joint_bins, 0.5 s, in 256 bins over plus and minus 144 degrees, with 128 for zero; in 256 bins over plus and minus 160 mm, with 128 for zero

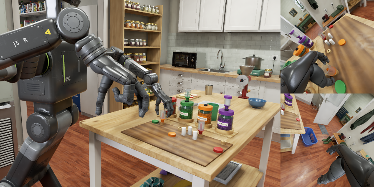R joints 71 81 -48 115 86 -77 18, 415 -363 316, 0 0 -100, 97 26 0, 91, tips 15 -6 124, 24 100 125, 6 100 125, -10 41 66, -21 39 60. L joints 90 85 -115 106 80 -29 4, 410 416 75, -1 0 -100, -94 34 1, 53, tips 15 -12 125, 23 -81 126, 6 -80 125, -10 -40 66, -21 -39 59. Torso joints 384. Base. Camera 596 -880 480, -24 95 -21, 97 25 3

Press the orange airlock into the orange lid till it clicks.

128 128 128 128 128 128 128 242 128 128 128 128 128 128 128 128 128 128 128 128 128 128 128 128 128 128 128 128 128 128 130 128 127 128 128 130 128 128 128 128 128 128 128 128 128 128 128 128 128 128
